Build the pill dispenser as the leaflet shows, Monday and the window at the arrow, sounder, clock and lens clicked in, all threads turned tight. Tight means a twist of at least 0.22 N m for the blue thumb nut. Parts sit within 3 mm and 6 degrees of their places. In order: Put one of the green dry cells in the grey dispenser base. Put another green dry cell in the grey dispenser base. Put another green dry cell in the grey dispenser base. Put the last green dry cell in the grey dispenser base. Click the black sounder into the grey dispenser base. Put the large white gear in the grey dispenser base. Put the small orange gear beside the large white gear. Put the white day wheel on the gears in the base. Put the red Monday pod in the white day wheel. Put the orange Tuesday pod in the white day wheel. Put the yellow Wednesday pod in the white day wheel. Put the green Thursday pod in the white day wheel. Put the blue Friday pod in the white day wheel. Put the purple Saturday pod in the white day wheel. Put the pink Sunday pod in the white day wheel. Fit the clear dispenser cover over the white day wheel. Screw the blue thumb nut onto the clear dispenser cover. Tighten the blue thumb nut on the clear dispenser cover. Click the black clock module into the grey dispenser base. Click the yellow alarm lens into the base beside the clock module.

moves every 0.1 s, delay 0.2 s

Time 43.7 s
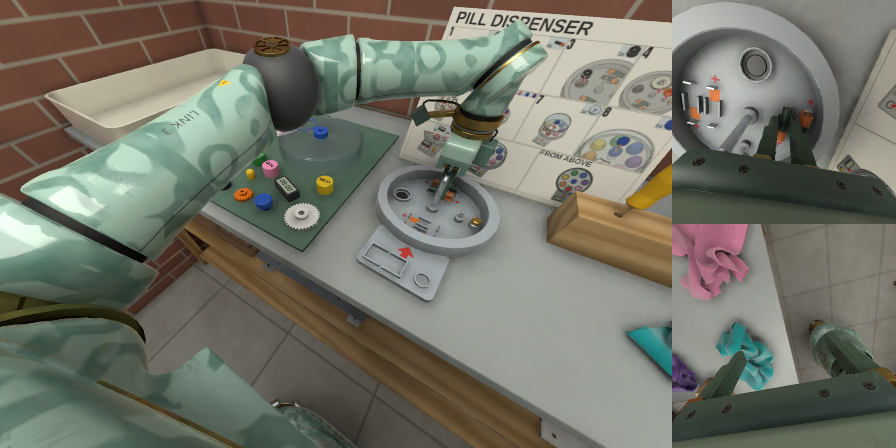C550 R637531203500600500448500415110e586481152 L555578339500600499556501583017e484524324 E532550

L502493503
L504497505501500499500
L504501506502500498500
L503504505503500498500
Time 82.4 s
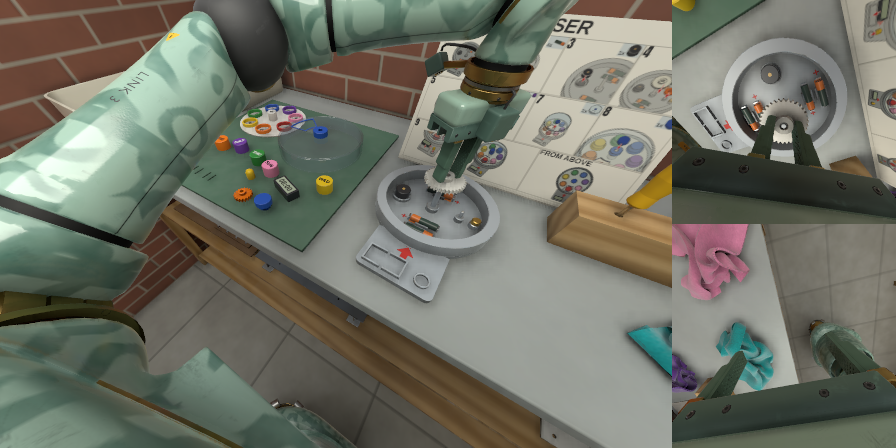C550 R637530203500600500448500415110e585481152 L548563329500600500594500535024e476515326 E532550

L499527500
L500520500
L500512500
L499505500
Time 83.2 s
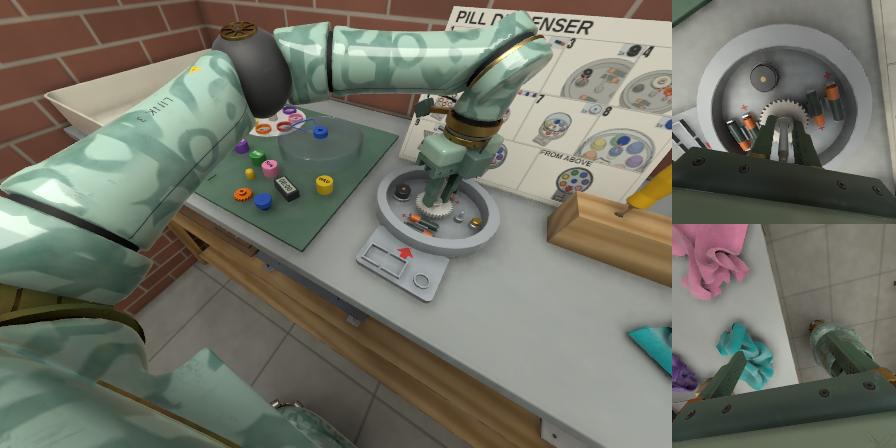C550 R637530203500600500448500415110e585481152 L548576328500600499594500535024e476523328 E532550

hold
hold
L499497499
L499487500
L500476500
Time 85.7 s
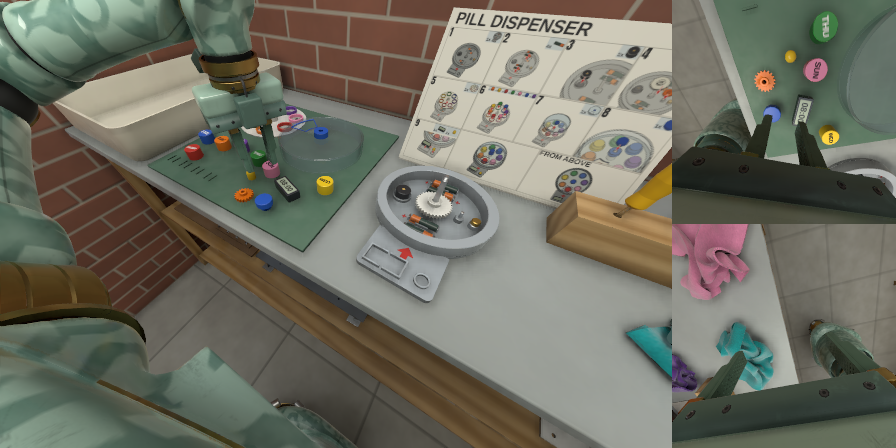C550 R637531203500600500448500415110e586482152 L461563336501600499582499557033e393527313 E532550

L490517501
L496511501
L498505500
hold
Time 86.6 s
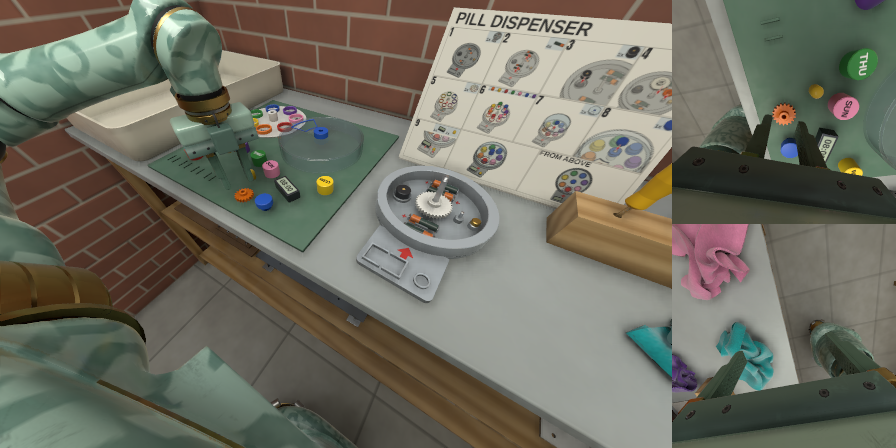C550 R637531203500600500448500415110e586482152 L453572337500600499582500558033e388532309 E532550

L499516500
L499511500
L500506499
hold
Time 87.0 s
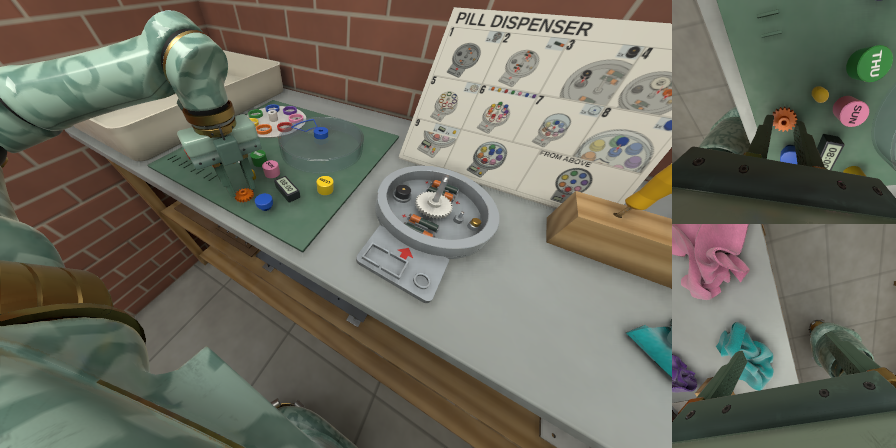C550 R637531203500600500448500415110e586482152 L453578337500600499582500558029e387533308 E532550

hold
hold
L499499500501500500471
hold
hold
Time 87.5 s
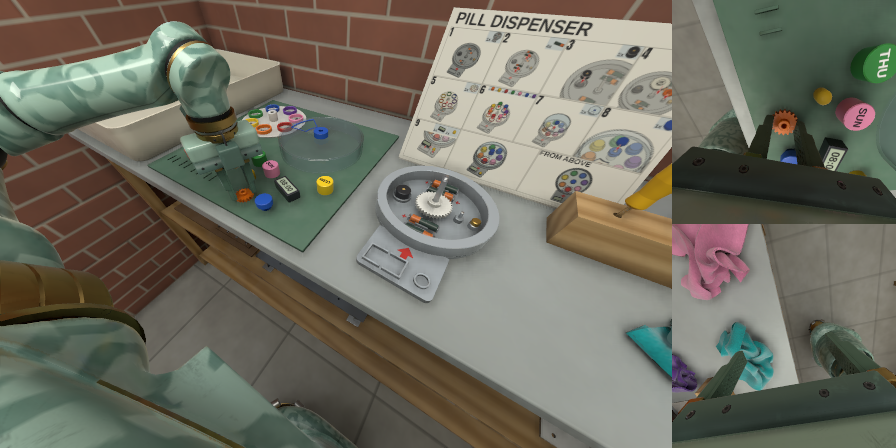C550 R637531203500600500448500415110e586482152 L453579336500600499582500558029e387534308 E532550

hold
L502493499
L505481499
L516472497
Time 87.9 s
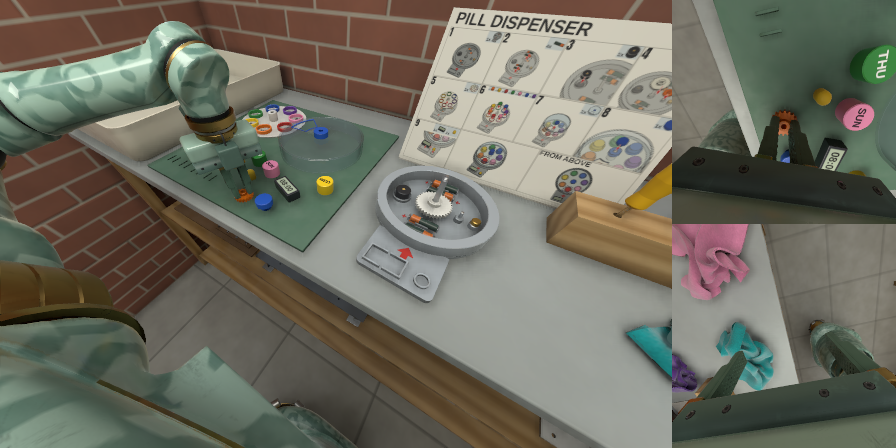C550 R637531203500600500448500415110e586482152 L453579336500600500582500558015e387533308 E532550

L532469495
L545473493
L552479491e542476529
L555485491e546478526
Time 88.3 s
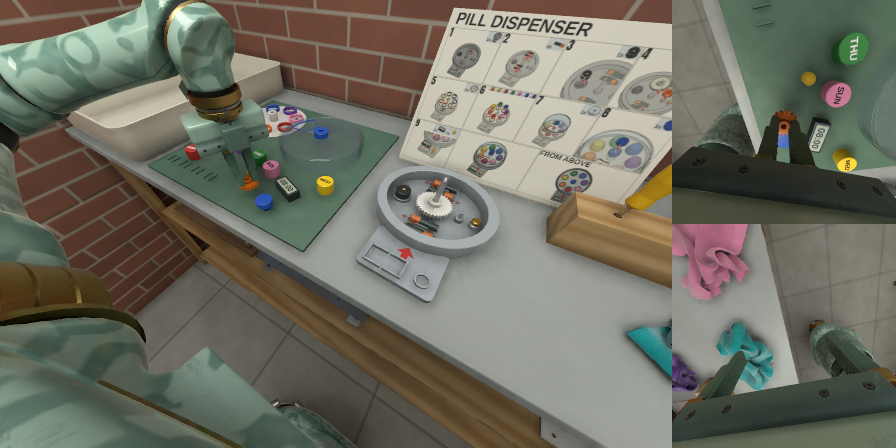C550 R637531203500600500448500415110e586482152 L463567335500600500582500558015e398526317 E532550

L556489491e548482523
L556492491
L557492491
L557493490
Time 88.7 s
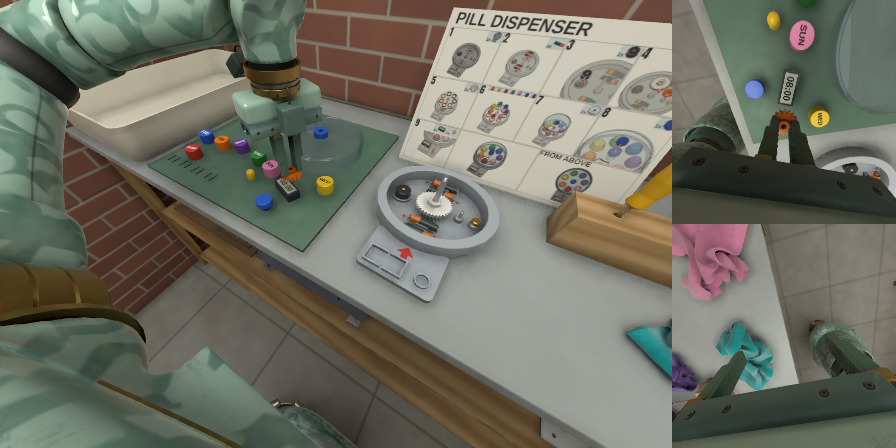C550 R637531203500600500448500415110e586481152 L487561332499600500582501558015e419517328 E532550

L557494490
L557494491500500499500
L557493491
L557493491
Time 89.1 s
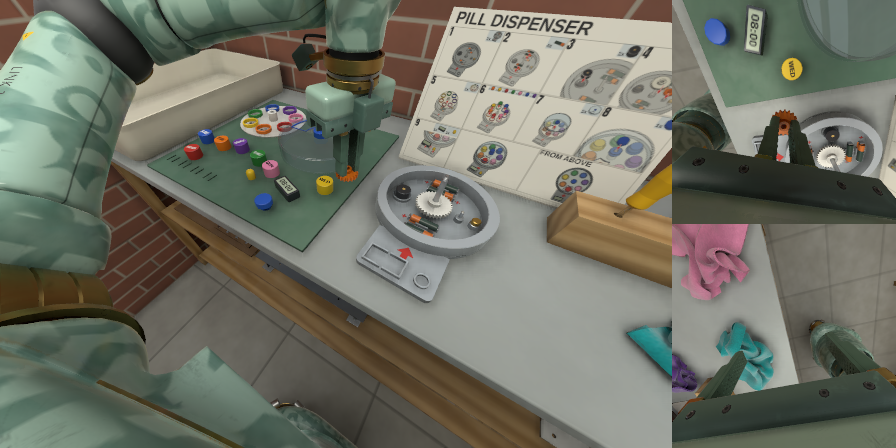C550 R637531203500600500448500415110e586481152 L511558328499600500582501558015e444513331 E532550

L557493491
L557494491
L557494491
L550505492
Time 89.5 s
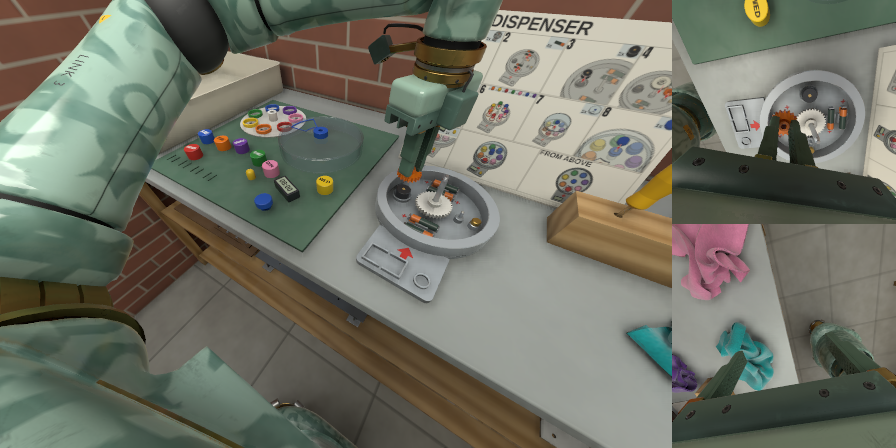C550 R637531203500600500448500415110e586481152 L536555324499600499582501558015e469510327 E532550

L539523494
L526533498
L512532500
L503524501
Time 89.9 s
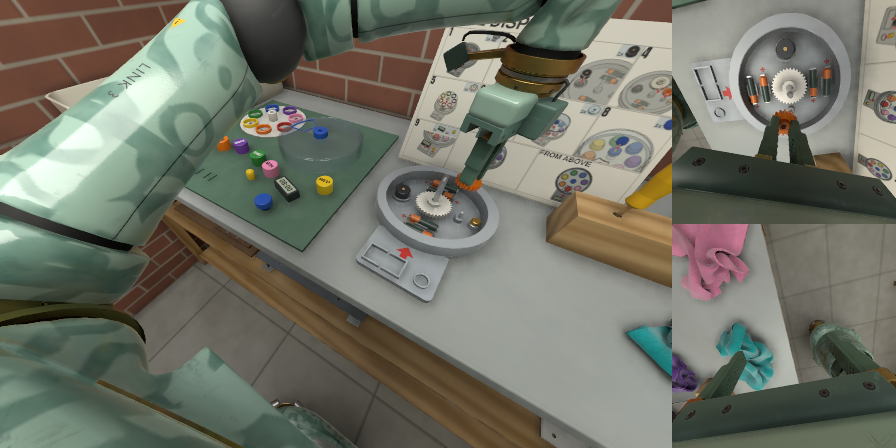C550 R637531203500600500448500415110e586481152 L556560321499600499582501558015e486514321 E532550

L500515501
L500508501
hold
hold
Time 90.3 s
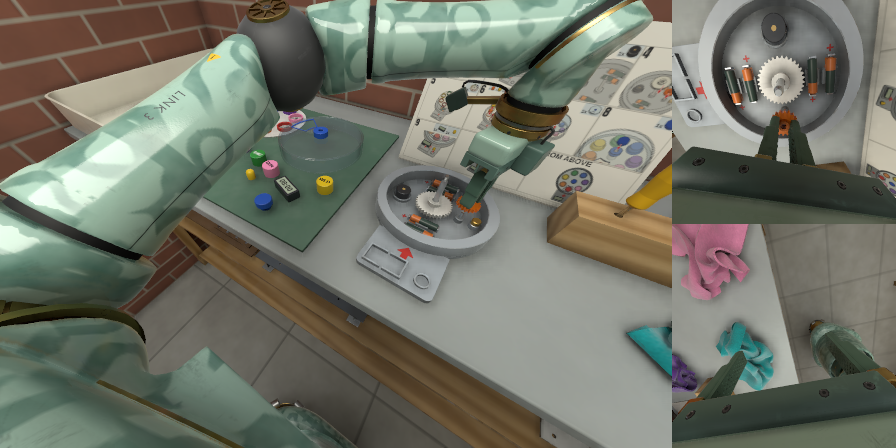C550 R637530203500600500448500415110e586481152 L558569321500600500582500558015e486519322 E532550

hold
hold
L499505500
L500511500
L500512500
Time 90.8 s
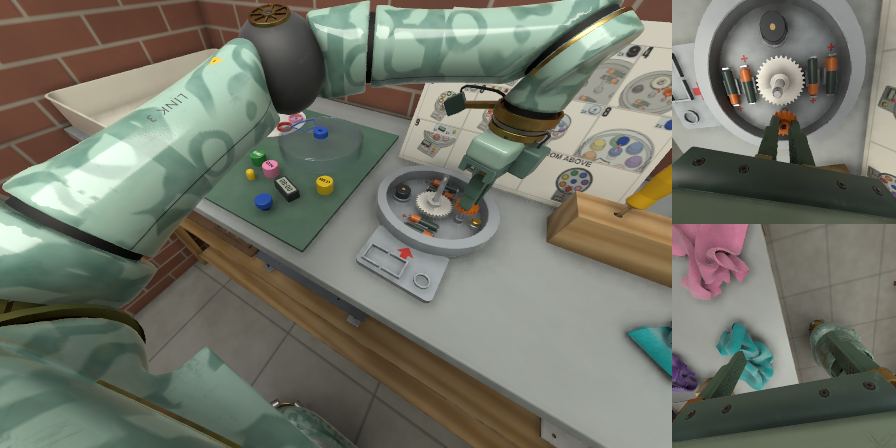C550 R637531203500600500448500415110e586481152 L558570321500600500582500558015e486519322 E532550

L500509499
L499508499
L499507500
hold
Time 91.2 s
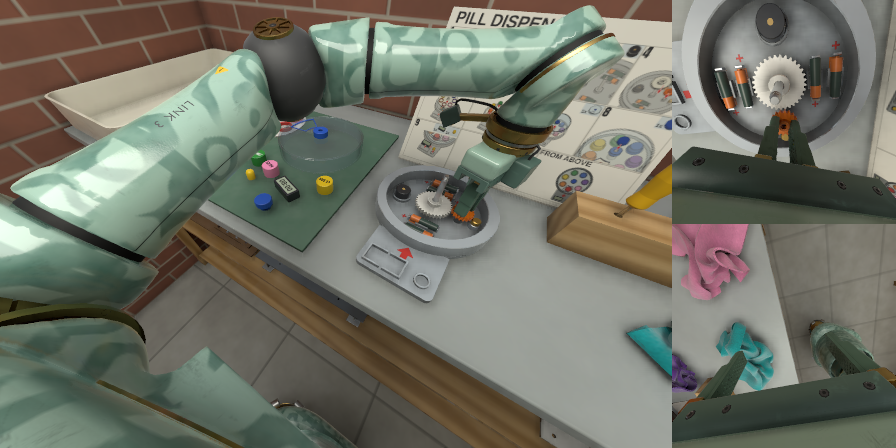C550 R637531203500600500448500415110e586481152 L558575321500600500582500558015e486522323 E532550

hold
L500500500500500500510
hold
hold
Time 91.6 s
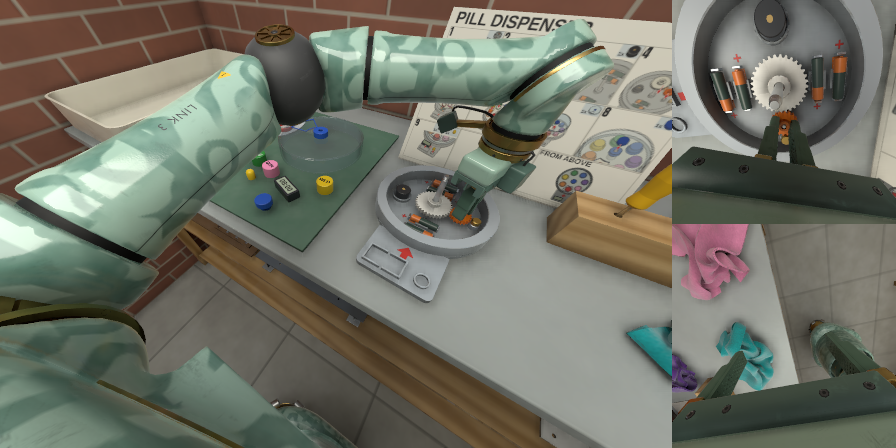C550 R637531203500600500448500415110e586481152 L558577321500600500582500558016e486523323 E532550

hold
L500498499
L500488499e500497499
L499476499
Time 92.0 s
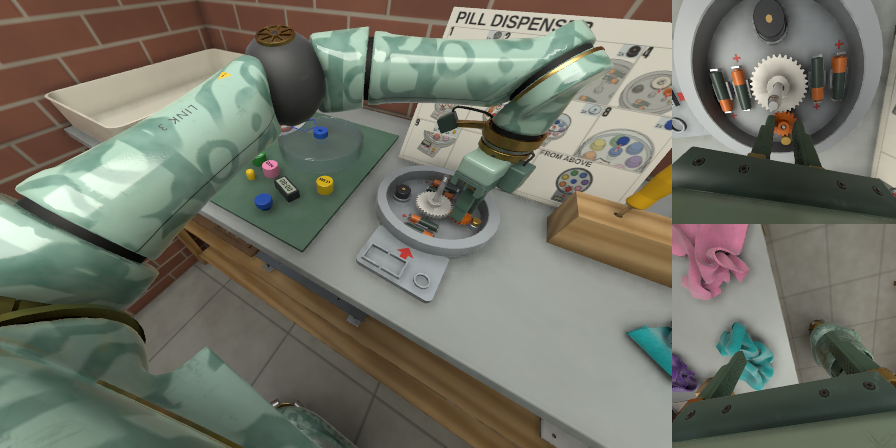C550 R637531203500600500448500415110e586481152 L558577321500600500582500558025e486523323 E532550

L499465499
L500459499
L500464500
L499473500
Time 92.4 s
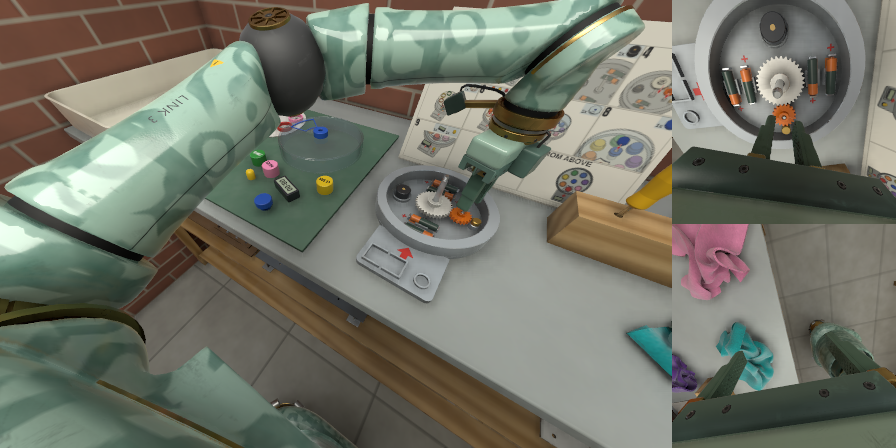C550 R637531203500600500448500415110e586481152 L558565321500600500582500558025e487515320 E532550

L499483499
L500490499
L500495500
hold
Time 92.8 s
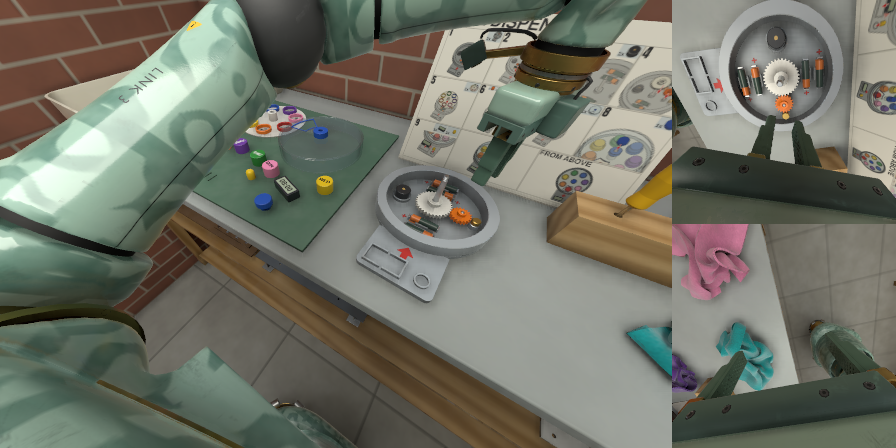C550 R637531203500600500448500415110e586481152 L558555321500600500582500558025e487510318 E532550

hold
hold
B501500500
B504502500
B508504500
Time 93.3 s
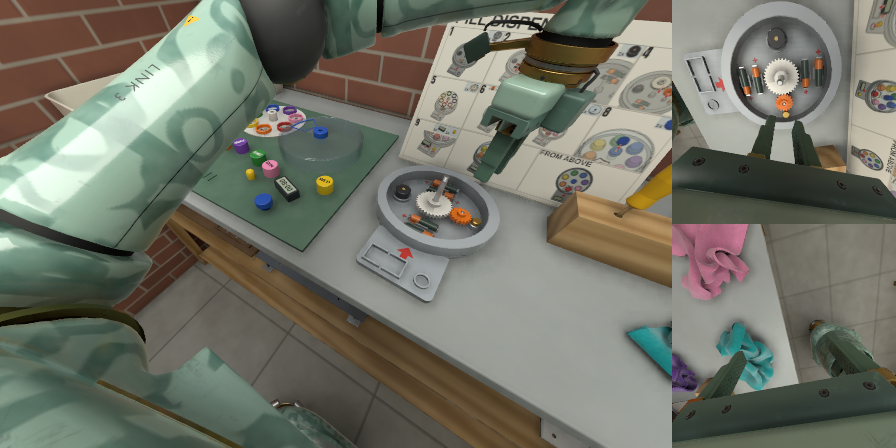C550 R637531203500600500448500415110e586481152 L558554321500600500582500558025e487510318 E532550

B513506500
B516508501
L500500500 B518509501
B519509501
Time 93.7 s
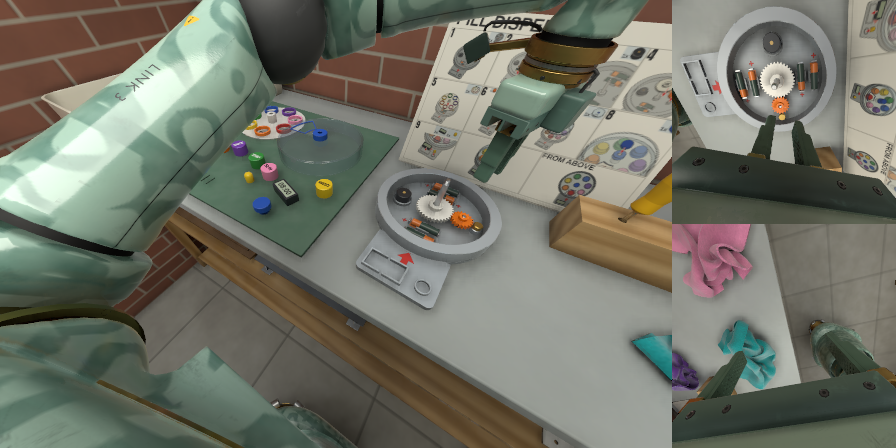C550 R637531203500600500448500415110e586482154 L558554321500600500582500558025e487510319 E532550

B519509501
B518509501
B516508500
B512506500
